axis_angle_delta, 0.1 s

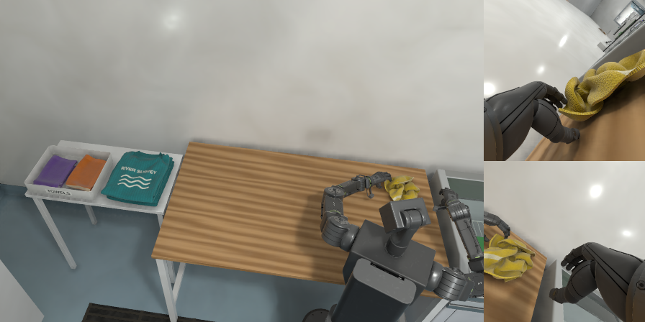R 625 -140 194, 43 12 -90, 86 24 44, 44, tips 12 11 104, 17 68 106, 3 68 105, -10 68 102, -23 70 92. L 744 118 32, 54 -39 -75, -61 43 -67, 48, tips 13 -9 104, 18 -69 105, 3 -70 105, -11 -70 102, -23 -72 92. Base. Camera -897 118 1651, 61 33 -72, 50 -86 3

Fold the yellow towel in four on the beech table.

right position: 0.0 0.0 0.0; gripper: 4.4; thumb: 0.0 0.0 0.0; index: 0.0 0.0 0.0; middle: 0.0 0.0 0.0; ring: 0.0 0.1 0.0
left position: 0.0 0.0 0.0; gripper: 3.7; thumb: 0.0 -0.6 0.0; index: 0.0 0.5 0.0; middle: 0.0 0.5 0.0; ring: 0.0 0.5 0.0; little: 0.0 0.4 0.0
base: 0.0 0.0 0.0
